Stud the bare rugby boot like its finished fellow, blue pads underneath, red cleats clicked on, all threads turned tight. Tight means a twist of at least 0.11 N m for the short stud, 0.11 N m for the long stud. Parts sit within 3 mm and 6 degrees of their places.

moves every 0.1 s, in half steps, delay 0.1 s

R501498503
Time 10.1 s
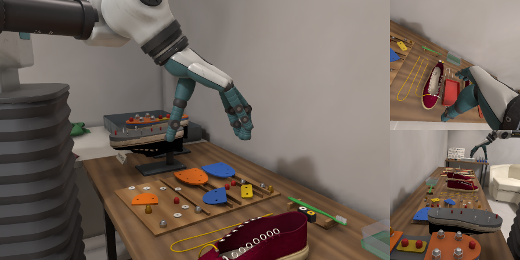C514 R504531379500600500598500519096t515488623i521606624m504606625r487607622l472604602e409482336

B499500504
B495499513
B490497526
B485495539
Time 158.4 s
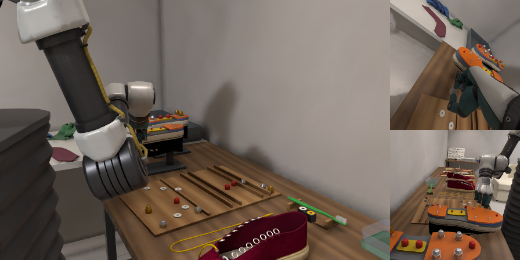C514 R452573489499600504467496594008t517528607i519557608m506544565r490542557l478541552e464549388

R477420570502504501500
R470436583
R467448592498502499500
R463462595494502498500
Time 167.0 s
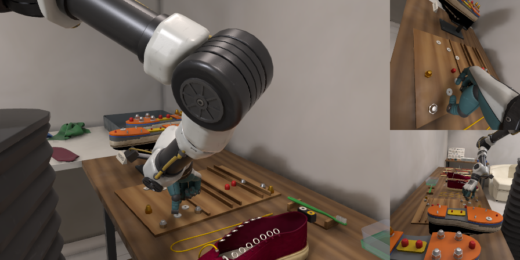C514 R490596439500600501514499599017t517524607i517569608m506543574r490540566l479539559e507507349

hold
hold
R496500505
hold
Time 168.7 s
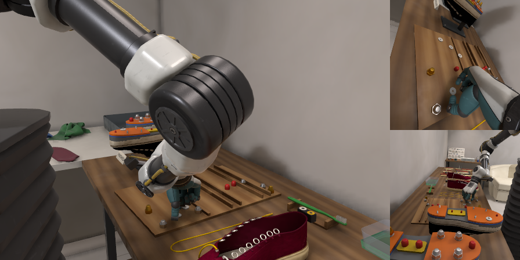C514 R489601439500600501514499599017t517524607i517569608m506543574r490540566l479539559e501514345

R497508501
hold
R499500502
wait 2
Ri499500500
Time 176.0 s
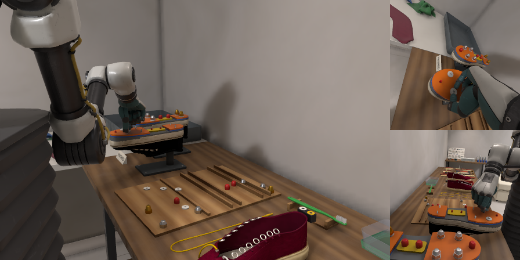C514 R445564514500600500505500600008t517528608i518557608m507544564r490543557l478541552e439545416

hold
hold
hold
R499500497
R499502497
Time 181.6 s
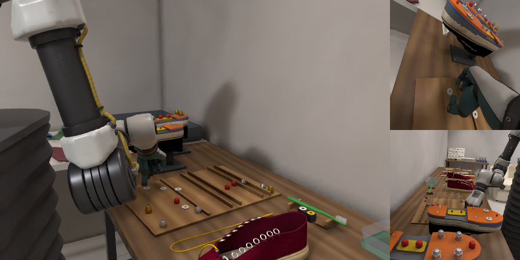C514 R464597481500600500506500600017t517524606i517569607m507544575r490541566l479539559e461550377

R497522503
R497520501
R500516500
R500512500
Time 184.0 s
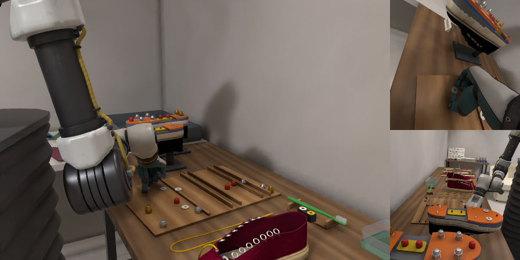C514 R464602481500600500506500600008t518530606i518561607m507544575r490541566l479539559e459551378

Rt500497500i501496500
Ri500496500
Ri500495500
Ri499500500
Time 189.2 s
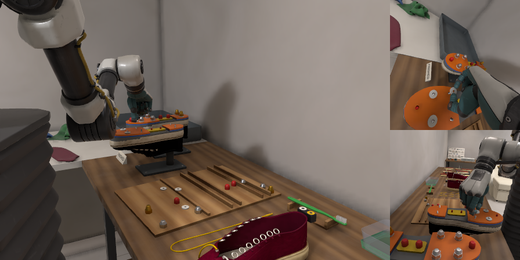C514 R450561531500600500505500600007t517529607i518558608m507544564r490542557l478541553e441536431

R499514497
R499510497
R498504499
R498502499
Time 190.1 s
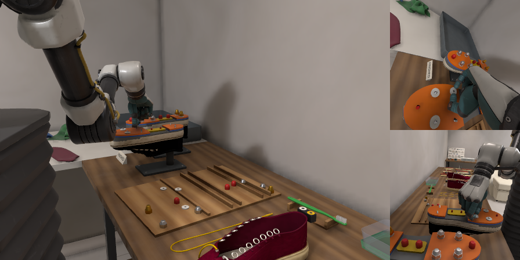C514 R450564531500600500505500600007t517528607i519557608m507544564r490542557l478541553e441537430

R497500497
R497502497
R496504499
R498504499
hold
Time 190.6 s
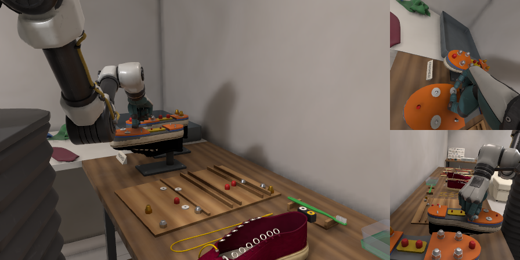C514 R450565531500600500505500600007t517528607i519557608m507544564r490542557l478541553e441537430

R499498497
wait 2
Rt499502498
Ri500497498
Rt500501500i500499500
Rt500499500i500501500
Rt500496500i500503500
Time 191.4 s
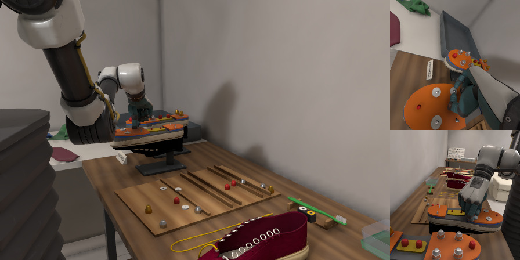C514 R450566531500600500505500600008t517529607i518558608m507544564r490542557l478541553e441537430

Rt500494500i500505500
Rt500494500i499511500m500499504r500499504l500499502
Rm500500506l501498503
Rm500499507l501497503
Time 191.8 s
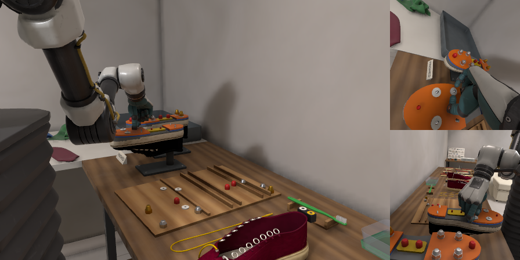C514 R450566531500600500505500600015t517523607i518563608m507544565r490542558l478541553e441537430

Rt500502500i499502500m499500506r500500502l500499504
Rr500500502
R498492499l500501503
R499488497m500500501r500500502
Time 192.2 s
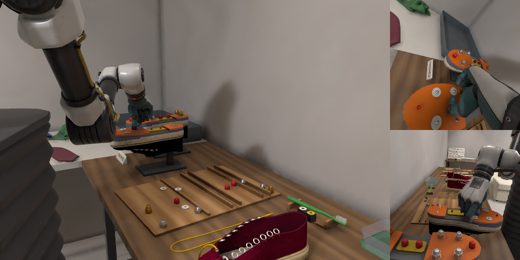C514 R450566531500600500505500600018t517523607i517569608m506543573r490541563l478539558e441537430

R499482497r500500502
R499478497
R499472497r500500502
R499464497r500499501
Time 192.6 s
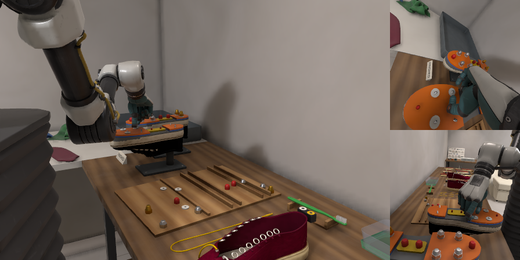C514 R450563531500600500505500600017t517524607i517569608m506543574r490541565l479539559e441537430

R501456492
R511460476502498501500
R523472455
R537494428502496501500
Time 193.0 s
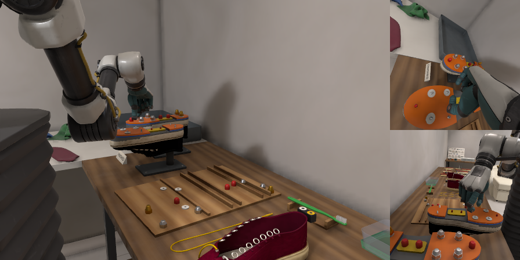C514 R451556528500600501504499600017t517524607i517569608m506543574r490540566l479539559e444538429

R548512409502496501500
R553528402504496501500
R553534400
R551536401502498501500
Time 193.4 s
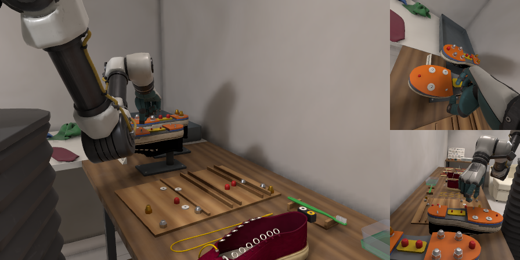C514 R461559510500600503502497600017t517524607i517569608m506543574r490540566l479539559e461545409

R551536401502496501500
R550538403
R550540403501498498500
R550542403499498497500
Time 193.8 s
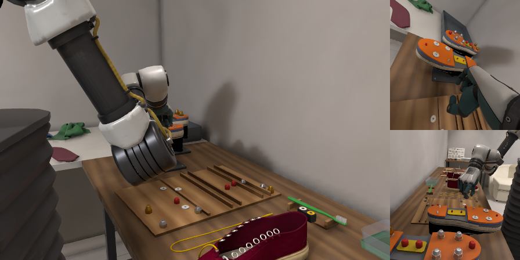C514 R472567490500600505500495600017t517524607i517569608m506543574r490540566l479539559e485540384

R547542404499496497500
R549546405497496497500
R548548409495494496500
R547552411492492497500
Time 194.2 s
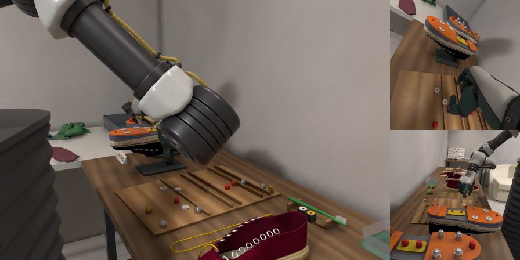C514 R483577470502600504498496600017t517524607i517569608m506543574r490540566l479539559e508515367

R541554415494492500500
R536556424493490502500
R533558438494490504500
R524552462499494504500
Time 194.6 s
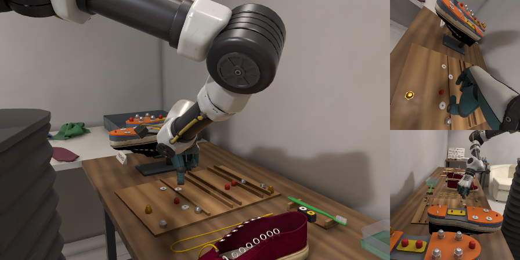C514 R492588454502600500491501600017t517524607i517569608m506543574r490540566l479539559e517496367

R511544481501498503500
R499524496501498503500
hold
R499500504
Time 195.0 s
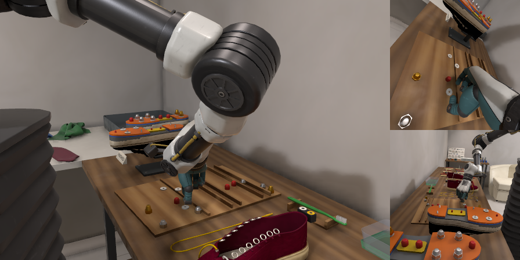C514 R494596450500600500488500599017t517524607i517569608m506543574r490540566l479539559e512505360

hold
hold
hold
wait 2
R497498503
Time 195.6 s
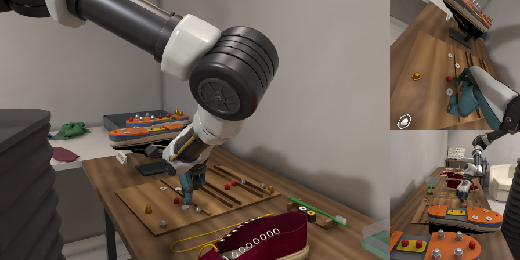C514 R494596450500600500488500599017t517524607i517569608m506543574r490540566l479539559e512506359

hold
hold
hold
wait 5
R497506501
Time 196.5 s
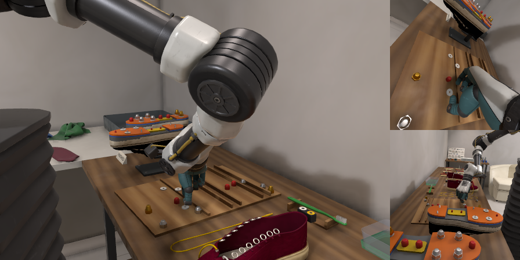C514 R494596450500600500488500599017t517524607i517569608m506543574r490540566l479539559e512506359

R498516499
R498522499
R497520501
R497516501
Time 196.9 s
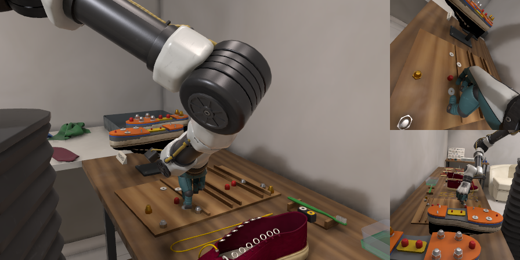C514 R494599450500600500488500599017t517524607i517569608m506543574r490540566l479539559e508511357

R497512501
hold
R499502502
hold
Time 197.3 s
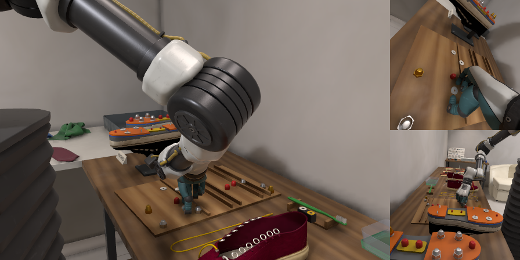C514 R494602450500600500488500599017t517524607i517569608m506543574r490540566l479539559e505516356

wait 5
R500500500
Ri500501500
hold
hold
Rt500505500i500496501
hold
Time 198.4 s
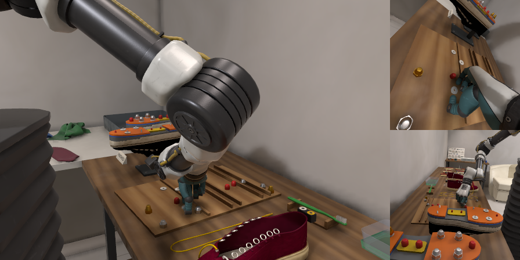C514 R494602450500600500488500599016t517525607i517569607m506543574r490540566l479539559e505516356

Ri500495501
Ri500495500
Rt500501500i500495500
Rt500497500i501495500
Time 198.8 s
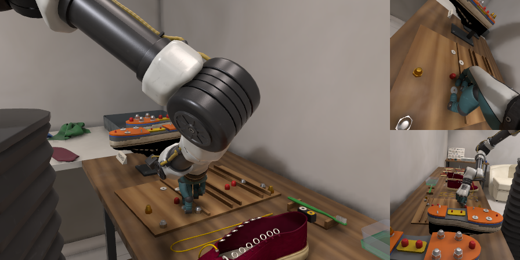C514 R494602450500600500488500599009t517530607i518563607m506543574r490540566l479539559e505516356

Rt500496500i501495501
hold
Ri500495500
Ri500495500
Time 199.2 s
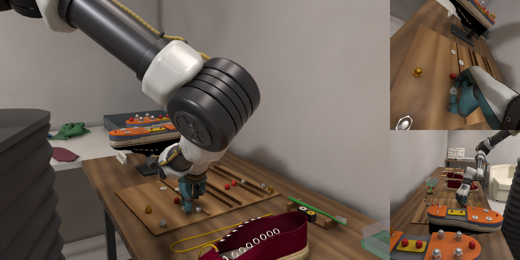C514 R494602450500600500488500599010t517526607i519558608m506543574r490540566l479539559e505516356

Ri500495500
Rt500501500i500500501
R498500499t500504499i500499499m500501499
Rt500505498i500498498m500500497r500500497l501500497
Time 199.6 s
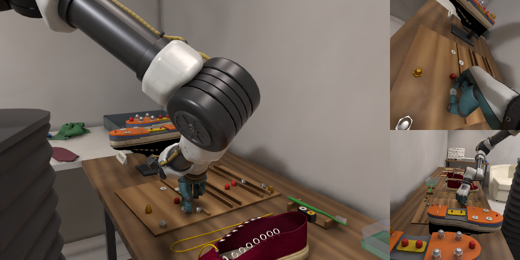C514 R494602450500600500488500599009t517526607i519556608m506543574r490540566l479539559e505516356

hold
R497498501i501496498m500500497r500500497
R497496501t500502499m500500497r500500497l500500498
R497492501
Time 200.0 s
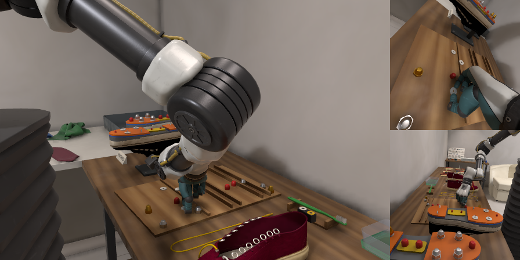C514 R494602450500600500488500599008t517528607i519558608m506543570r491540562l479539556e505515356

R497488501t500500499i500496498m500500497r500500497l500500498
R497484503m500501498r499501498l500501499
R497474503r499502499
R496460505i500498499
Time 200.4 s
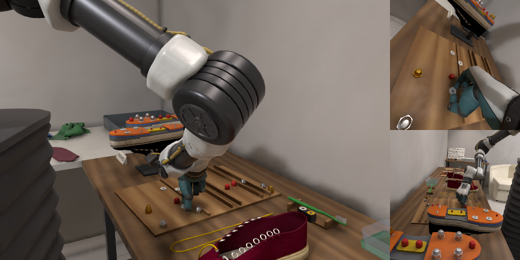C514 R494599450500600500488500599008t517527606i519557607m506544567r490541559l479540554e508512357

R487446519498500499500m500500501r500501501
R472436543496500499500
R461428567499502497500
R454426581
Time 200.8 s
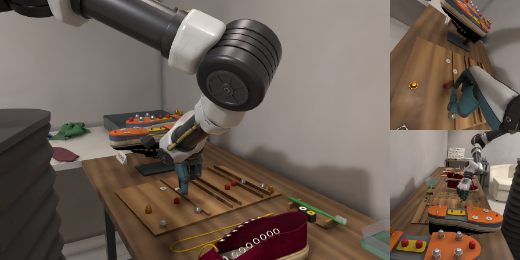C514 R490587458501600499489501599008t517527606i519557607m506544568r490542560l479540554e514503366

R450430586503502499500
R447432587504502501500
R446434589504500501500
R448436590
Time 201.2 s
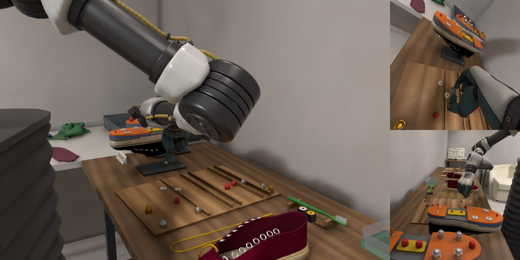C514 R480574475501600501490499600008t517527606i519557607m506544568r490542560l479540554e504522373

R447438594502498501500
R447440594
R447440594
R447440594500498500500
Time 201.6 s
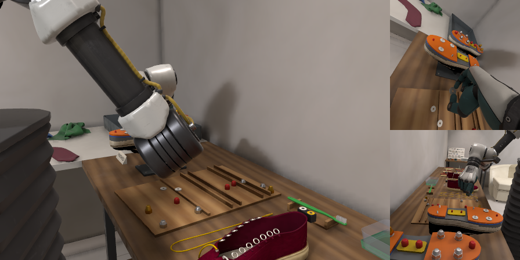C514 R470562494500600502489498599008t517527606i519557607m506544568r490542560l479540554e481541394

R447442594
R448450590498498499500
R453464577
R461486560
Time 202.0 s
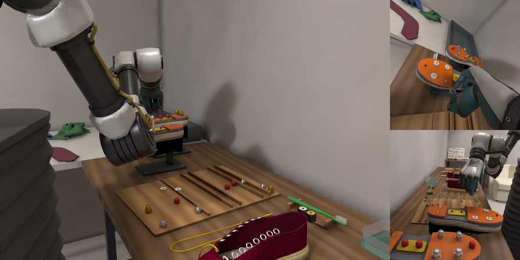C514 R459553512499600500487500599008t517527606i519557607m506544568r490542560l479540554e460542418

R476510538
R489528517501500498500
R497528503
R499516497
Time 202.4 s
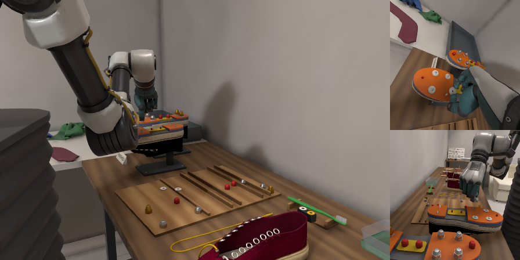C514 R456557518500600500487500599008t517527606i519557607m506544568r490542560l479540554e454541422

hold
hold
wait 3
R498494495
hold
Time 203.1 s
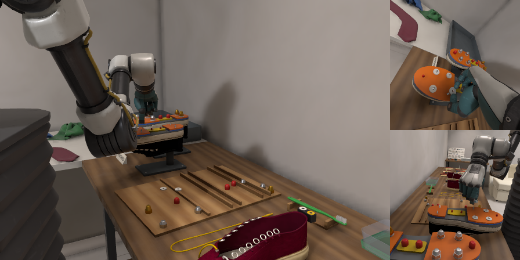C514 R456558518500600500487500599008t517527606i519557607m506544568r490542560l479540554e454541421

hold
hold
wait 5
R501506498
R504516501
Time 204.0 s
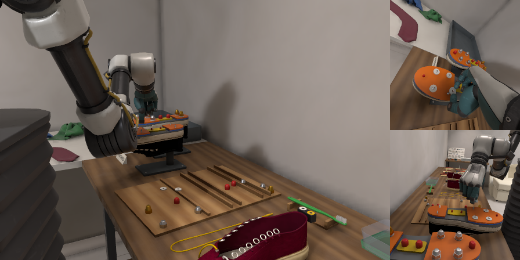C514 R456558517500600500487500599008t517527606i519557607m506544568r490542560l479540554e454542421

R502522501
R500518500
R499514497
R499508497
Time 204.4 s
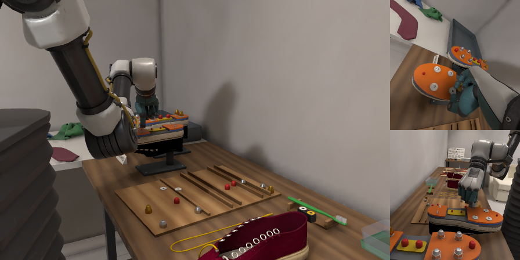C514 R457562518500600500487500599008t517527606i519557607m506544568r490542560l479540554e454542420

R497506497
R497504497
hold
R498498499
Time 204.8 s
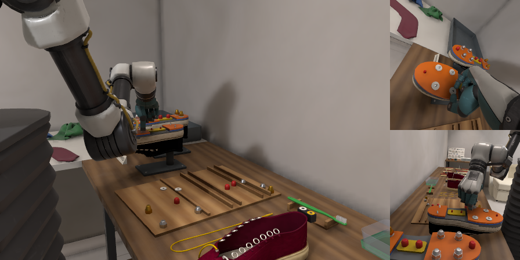C514 R457564518500600500487500599008t517527606i519557607m506544568r490542560l479540554e454543419

hold
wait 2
R499500497
R499502497
R499504497
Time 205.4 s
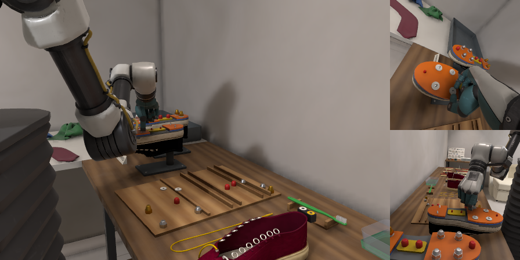C514 R457565518500600500487500599008t517527606i519557607m506544568r490542560l479540554e454543419

R499504497
hold
hold
hold
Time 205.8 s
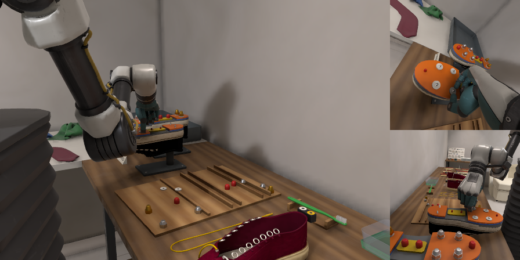C514 R457566518500600500487500599008t517527606i519557607m506544568r490542560l479540554e454543419

Rt500501500
Rt500499500i500499500
Rt500498500i500502500
Rt499495500i499505500
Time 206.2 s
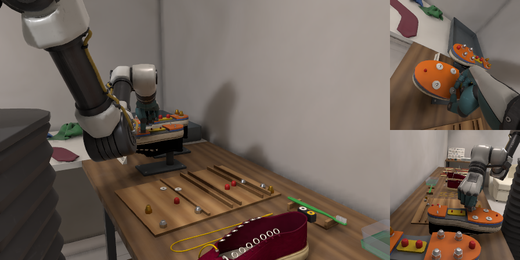C514 R457566518500600500487500599008t517527606i519556607m506544568r490542560l479540554e454543419

Rt499494500i498512500m500500502r500500501l500500501
Rt500498500i499511500r500499503l500499502
Rt500501500m500500502r500498503l500499504
Rm500500504r500499503l501499503
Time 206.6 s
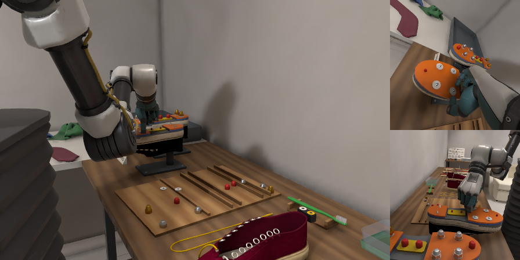C514 R457566518500600500487500599019t516522606i517566607m506544569r490541561l478540555e454543419

Rm500500504r500500502
R498494499t500501500m500500504r500500502l501500502
R498490499r500500502
R498486499l500500501
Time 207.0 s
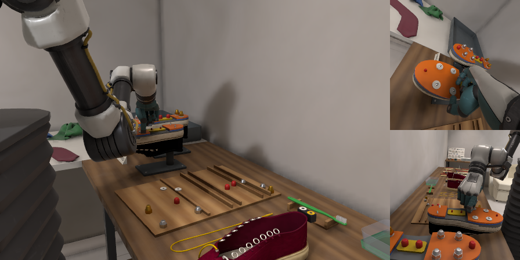C514 R457566518500600500487500599018t517524606i517569607m506544574r490540565l479539559e454543419

R497480497
R497476497
R499472497
R501466496
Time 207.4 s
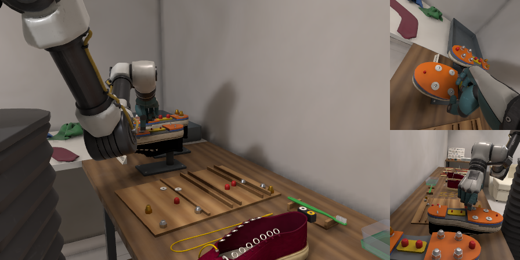C514 R457563518500600500487500599017t517524606i517569607m506544574r490540566l479539560e454542420

R507468488503496503500
R517480470504494508500
R529500449505492508500
R538518431508492507500
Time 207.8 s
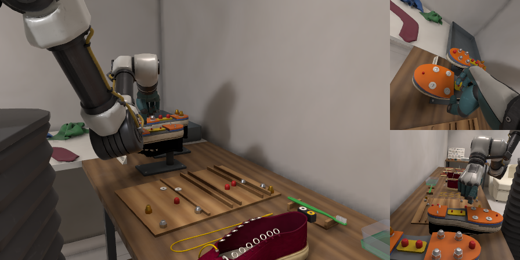C514 R458558515498600502485498599017t517524606i517569607m506544574r490540566l479539560e460542418

R539534423506490506500
R539546421503492503500
R537558426502492501500
R533568431498490499500
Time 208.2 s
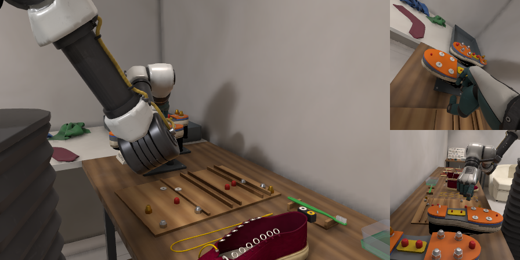C514 R468566499494600506479493598017t517524606i517569607m506544574r490540566l479539560e483540394

R531576437495490496500
R527578442494492494500
R522580446495494492500
R518578456495496492500
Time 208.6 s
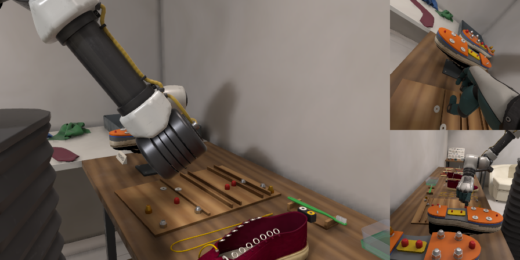C514 R474582486497600502473497596017t517524606i517569607m506544574r490540566l479539560e489537381

R511570470496498494500
R504556484
R499532496
R497512501
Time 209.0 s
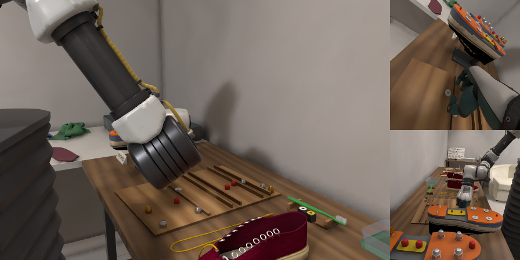C514 R476594481500600500471500596017t517524606i517569607m506544574r490540566l479539560e486539378

hold
hold
R498498499
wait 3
R499498502
hold
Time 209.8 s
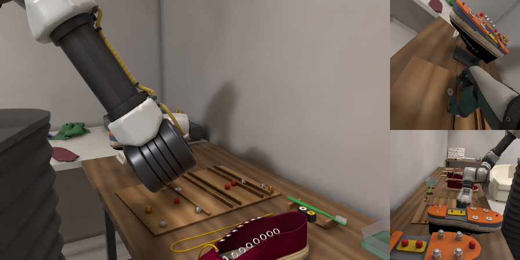C514 R476596481500600500472500596017t517524606i517569607m506544574r490540566l479539560e485540379

hold
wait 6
R497508501
R497518501
R496524501
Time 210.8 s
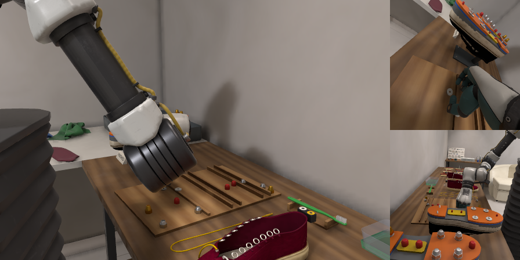C514 R477597481500600500472500596017t517524606i517569607m506544574r490540566l479539560e484540379

R497520501
R497516501
R498512499
R498506499
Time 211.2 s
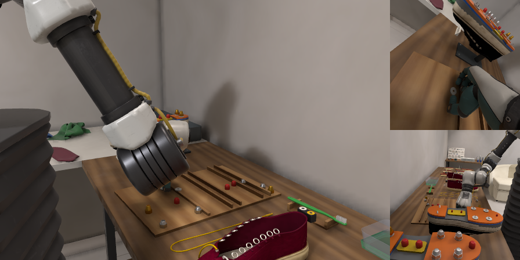C514 R476602481500600500472500596017t517524606i517569607m506544574r490540566l479539560e481542380

hold
R500500500
Ri499500501
hold
Ri499501501
hold
Rt501505500i501496501
hold
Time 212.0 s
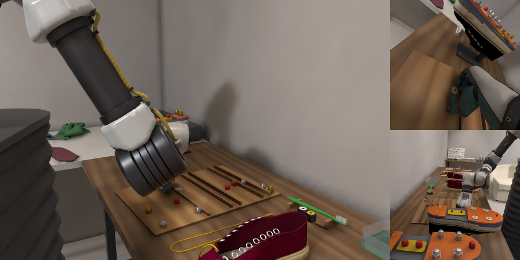C514 R476602481500600500471500596017t517524606i517569607m506544574r490540566l479539560e481542380

Ri501495500
R498500499t500502500i500495500
Ri500495500
Rt499497500i500496500
